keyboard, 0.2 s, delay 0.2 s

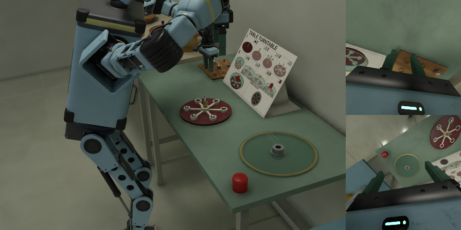R 119 512 1325, 0 100 0, -8 0 100, 110. L 124 904 2018, 0 100 -1, -45 2 89, 40. Base. Camera 976, -4 50 86, 100 7 0

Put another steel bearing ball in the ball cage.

L> d20 w41 q1 z3
